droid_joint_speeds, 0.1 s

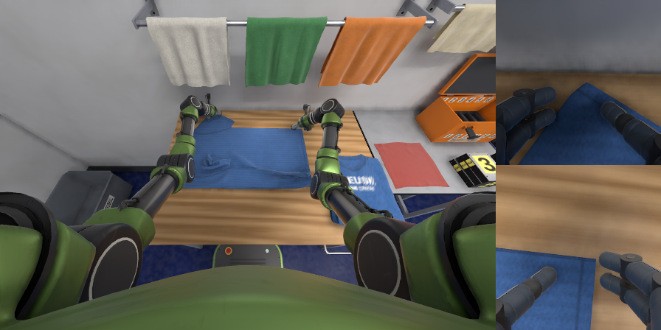R joints 14 34 69 41 -95 62, 742 -295 852, 46 -2 -89, 16 -98 10, 40, tips 0 -29 145, 12 28 147, -12 28 147. L joints 4 44 48 41 -62 58, 860 216 852, 67 12 -74, 0 -99 -16, 42, tips 0 30 146, 12 -29 147, -12 -29 147. Torso joints 564. Base. Head 0 60. Camera 102 -1 1553, 50 0 -87, 0 -100 0

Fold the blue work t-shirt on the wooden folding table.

[-0.01, 0.01, -0.07, 0.00, 0.05, -0.03, 0.68, 0.000, 0.000, 0.000, 0.000, 0.000, 0.000, 0.000, 0.000, 0.000, 0.00, 0.02, -0.09, 0.03, 0.06, -0.05, 0.66, 0.000, 0.000, 0.000, 0.000, 0.000, 0.000, 0.000, 0.000, 0.000, 0.000, 0.000, 0.000, 0.00, 0.00, 0.00]
